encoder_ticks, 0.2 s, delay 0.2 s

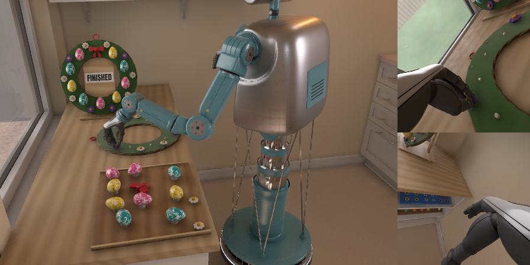R joints 29 17 -14 133 13 -115 24, 442 -203 202, 0 0 -100, 100 0 0, 96, tips 15 -12 123, 21 106 124, 4 106 125. L joints 11 28 21 95 20 -72 9, 464 514 43, 0 0 -100, -90 -43 0, 3, tips 15 -36 124, 24 -54 125, 6 -55 125. Torso joints 333. Base. Camera -621 1267 719, 58 -69 -44, -77 -64 -1
2383,2236,1883,3566,2200,738,2322,96,15,-12,123,21,106,124,4,106,125,2172,2370,2283,3125,2275,1230,2152,3,15,-36,124,24,-54,125,6,-55,125,333,0,0,2048

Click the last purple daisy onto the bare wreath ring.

2385,2235,1881,3564,2198,738,2322,96,15,-12,123,21,106,124,4,106,125,2170,2363,2279,3101,2271,1257,2147,0,15,-42,122,23,-52,124,6,-51,123,333,0,0,2048
